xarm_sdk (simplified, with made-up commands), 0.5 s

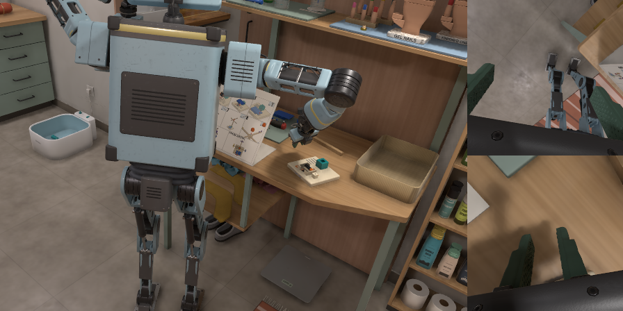R 229 -502 62, 55 5 -83, 45 -86 24, 27. L 379 261 358, 0 0 -100, 0 -100 0, 110. Base. Camera -1281 -305 900, 85 4 -53, 10 -99 8
right.set_servo_cartesian([229.0, -501.6, 62.3, 163.9, -29.8, 35.8])
right.set_gripper_position(209)
left.set_servo_cartesian([378.9, 261.5, 357.7, 179.9, 0.0, 0.0])
left.set_gripper_position(850)
base.move(0.0, 0.0, 0.0)

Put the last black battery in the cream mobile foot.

right.set_servo_cartesian([346.2, -458.0, 61.4, 174.3, -26.2, 34.6])
left.set_servo_cartesian([379.5, 261.3, 357.6, 179.9, 0.1, 0.0])
base.move(0.1, 0.0, 0.0)
